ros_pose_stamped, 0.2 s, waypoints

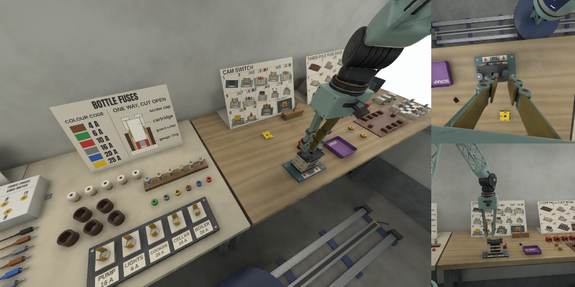R 584 37 150, 0 0 -100, -55 84 0, 28. Base. Camera 55 238 602, 65 24 -72, 35 -94 0
pose: {position: {x: 0.5843, y: 0.0368, z: 0.1496}, orientation: {x: -0.286, y: 0.958, z: -0.001, w: 0.002}}
gripper: {position: 0.0284}
base: {forward: 0.0000, left: 0.0000, turn_left: 0.000}

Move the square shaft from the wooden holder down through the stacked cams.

pose: {position: {x: 0.6304, y: 0.0412, z: 0.1559}, orientation: {x: -0.295, y: 0.956, z: -0.001, w: 0.002}}
gripper: {position: 0.0273}
base: {forward: 0.0000, left: -0.0001, turn_left: 0.000}
